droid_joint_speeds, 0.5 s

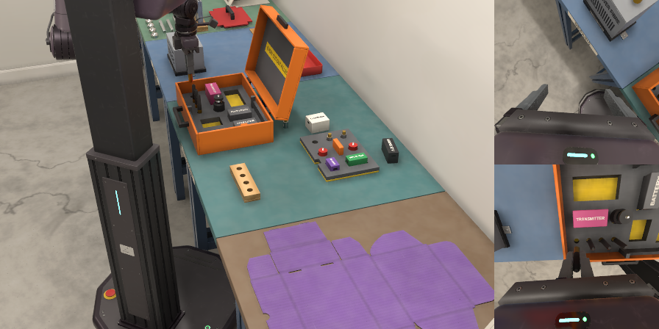R joints 66 2 -106 80 -70 -21 35, 356 56 935, -1 0 -100, -73 -68 1, 12. L joints -22 -9 38 119 -63 -69 26, 338 338 969, 34 0 -94, 0 -100 0, 110. Torso joints 942. Base. Camera -1229 -908 1817, 74 36 -57, 42 -91 -3

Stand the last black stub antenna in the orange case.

[-0.16, -0.06, -0.04, -0.26, 0.15, -0.05, -0.20, 1.00, -0.01, 0.01, -0.02, -0.01, 0.03, 0.01, -0.01, 0.00, 0.004, 0.000, 0.000, 0.000]
